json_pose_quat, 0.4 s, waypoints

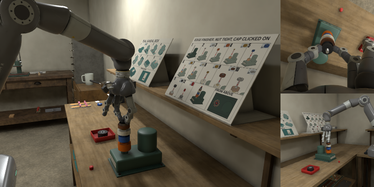R 580 173 228, 0 0 -100, -26 97 0, 29, tips 0 -27 175, 30 106 171, 0 25 177, -30 106 170. Camera 264 -660 543, 42 88 -23, 90 -43 0
{"arm": {"position": [0.580, 0.173, 0.228], "rotation": [0.002, 0.131, -0.991, 0.002], "gripper": 0.029, "thumb": [0.000, -0.027, 0.175], "index": [0.030, 0.106, 0.171], "middle": [0.000, 0.025, 0.177], "ring": [-0.030, 0.106, 0.170]}}

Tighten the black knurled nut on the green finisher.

{"arm": {"position": [0.581, 0.173, 0.229], "rotation": [0.002, -0.264, -0.965, 0.003], "gripper": 0.014, "thumb": [0.000, -0.009, 0.169], "index": [0.030, 0.099, 0.175], "middle": [0.000, -0.002, 0.166], "ring": [-0.030, 0.096, 0.176]}}
